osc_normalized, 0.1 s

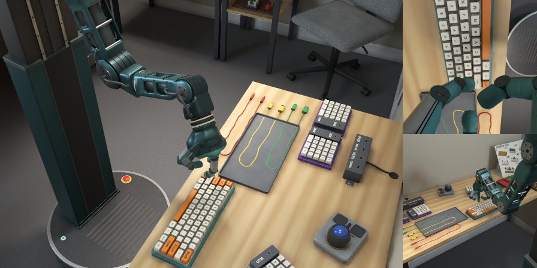R 531 -47 912, 3 -1 -100, -90 43 -3, 10, tips 0 0 152, 17 10 113, -17 10 113. Base. Camera 959 -689 1784, -42 60 -69, 82 57 0

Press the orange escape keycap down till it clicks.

[-0.003, -0.005, 0.002, -0.001, 0.005, -0.005, 0.87, 0.000, 0.000, 0.000, 0.000, 0.000, 0.000, 0.000, 0.000, 0.000, 0.000, 0.000, 0.000]
